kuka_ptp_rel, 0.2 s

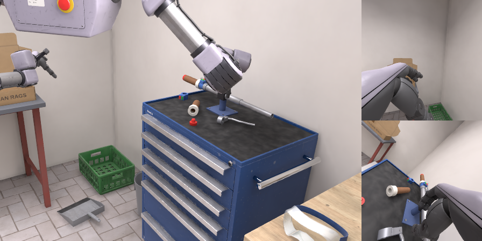R joints -9 46 104 59 -42 -33, 479 -442 144, 27 -6 -96, 81 55 19, 42, tips 15 18 124, 23 75 125, 5 75 125, -13 76 122, -34 76 109. L joints -39 10 120 -59 -24 116, 361 317 196, 71 -20 -67, -55 -75 -36, 96, tips 15 12 123, 26 -105 124, 5 -106 125, -16 -106 122, -40 -102 103. Torso joints 726. Base. Camera -979 -575 638, 89 20 -40, 23 -97 5

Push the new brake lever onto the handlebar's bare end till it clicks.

R: PTP_REL {A1 4.91, A2 -0.78, A3 -5.48, A4 8.68, A5 -7.76, A6 -17.22}
